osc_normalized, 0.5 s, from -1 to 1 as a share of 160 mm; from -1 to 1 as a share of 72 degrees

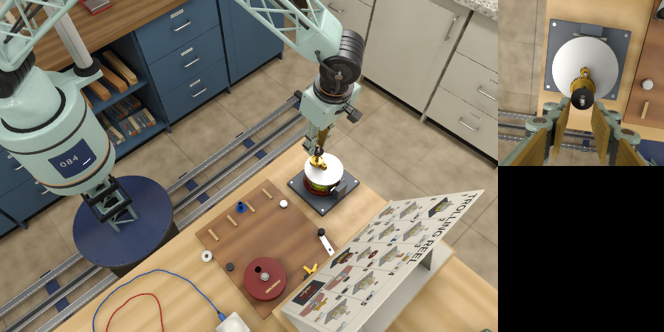R 695 551 172, -12 0 -99, 1 -100 0, 32. Camera 1101 30 1056, -45 31 -83, 65 75 -7

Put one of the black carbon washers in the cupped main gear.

[-0.002, -0.001, -0.221, 0.000, 0.000, 0.000, 0.65]
